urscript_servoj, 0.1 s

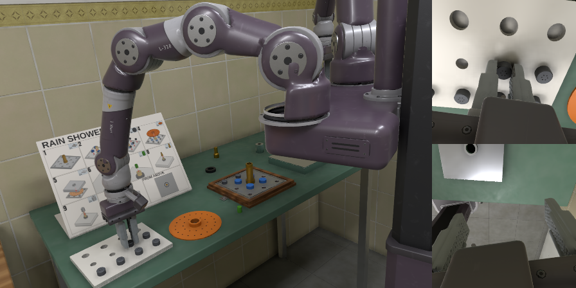R joints 56 11 27 100 1 42 -57, 263 -490 316, 0 0 -100, 0 -100 0, 94. L joints 19 67 19 75 1 19 -34, 466 327 29, 0 -1 -100, -25 -97 1, 18. Torso joints 857. Base. Camera -211 756 510, 61 -73 -31, -79 -61 -10
servoj([0.9854, 0.1929, 0.4756, 1.7463, 0.0097, 0.7250, -0.9926]) # right
rq_move(0) # right
servoj([0.3318, 1.1761, 0.3242, 1.3079, 0.0156, 0.3381, -0.5953]) # left
rq_move(207) # left
set_torso([0.857])
set_base([0.000, 0.000, 0.0000])

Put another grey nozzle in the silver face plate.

servoj([0.9862, 0.1928, 0.4757, 1.7465, 0.0100, 0.7248, -0.9936]) # right
servoj([0.3311, 1.1462, 0.3265, 1.3295, 0.0150, 0.3432, -0.5941]) # left
rq_move(255) # left
set_base([0.000, 0.000, 0.0001])
